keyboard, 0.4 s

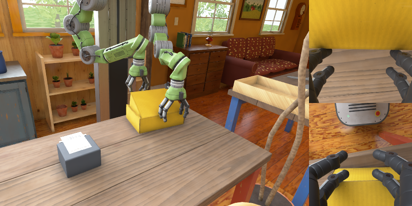R -67 421 1074, -2 100 4, 89 0 46, 39, tips 18 -27 146, 18 28 147, -18 28 147, -18 -28 146. L 121 459 880, 0 100 0, 89 0 46, 92, tips 18 55 147, 18 -53 147, -18 -54 147, -18 54 147. Base. Camera 538, 3 41 91, 100 -7 0

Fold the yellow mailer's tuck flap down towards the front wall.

R> d17 f10 s33 k2 l1 L> thumb 1 -1 -1
